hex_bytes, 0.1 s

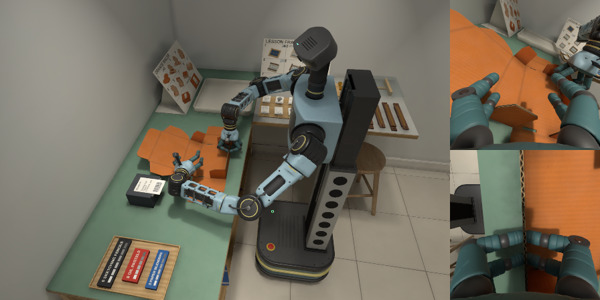R -8 1003 1048, -4 98 -20, -99 0 16, 0, tips 19 -6 106, 19 6 106, -19 6 106, -19 -6 105. L -187 939 946, 13 30 94, 93 -36 -1, 80, tips 19 48 131, 19 -48 131, -19 -51 131, -19 48 131. Base. Camera 1027, -2 68 73, 100 3 0

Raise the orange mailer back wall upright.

800800800800800800FFF80080080080080080080080080080080080080583B7F17EA83C804489800800800800800800800800800800800800800800800
